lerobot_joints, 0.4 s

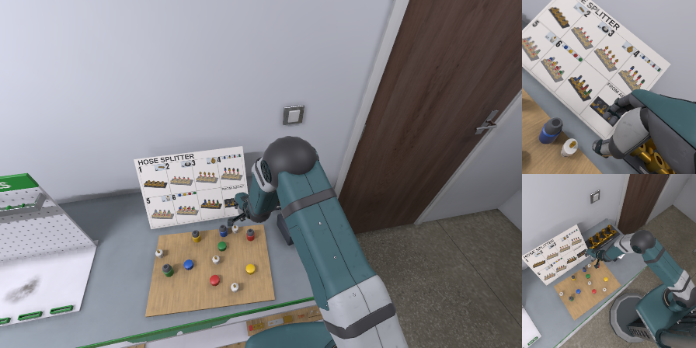R joints -22 56 106 -27 9, 597 244 103, 10 14 -99, 96 26 13, 41, tips 15 19 124, 24 75 125, 7 75 125. Torso joints 835. Base. Camera 20 172 928, 69 -1 -73, -2 -100 0
{"j1.pos": -22.4, "j2.pos": 56.1, "j3.pos": 106.1, "j4.pos": -27.1, "j5.pos": 9.2, "grip.pos": 42, "thumb_x.pos": 15.2, "thumb_y.pos": 19.3, "thumb_z.pos": 124.4, "index_x.pos": 23.8, "index_y.pos": 74.9, "index_z.pos": 125.0, "middle_x.pos": 6.7, "middle_y.pos": 75.1, "middle_z.pos": 125.2, "t1.pos": 835.3, "forward.pos": 0.0, "left.pos": 0.0, "turn_left.pos": 0.0}

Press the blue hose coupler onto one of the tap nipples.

{"j1.pos": -29.9, "j2.pos": 56.9, "j3.pos": 104.7, "j4.pos": -23.9, "j5.pos": 1.2, "grip.pos": 42, "thumb_x.pos": 14.4, "thumb_y.pos": 19.9, "thumb_z.pos": 124.1, "index_x.pos": 23.9, "index_y.pos": 74.2, "index_z.pos": 125.0, "middle_x.pos": 5.9, "middle_y.pos": 75.0, "middle_z.pos": 125.2, "t1.pos": 835.3, "forward.pos": 0.0, "left.pos": 0.0, "turn_left.pos": 0.0}
